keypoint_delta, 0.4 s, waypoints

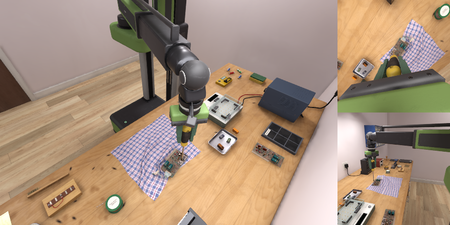R 69 472 350, 0 100 0, -99 0 -15, 32. Camera 646, 2 70 71, 100 -3 0

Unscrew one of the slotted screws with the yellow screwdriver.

R499498498467499496531499507
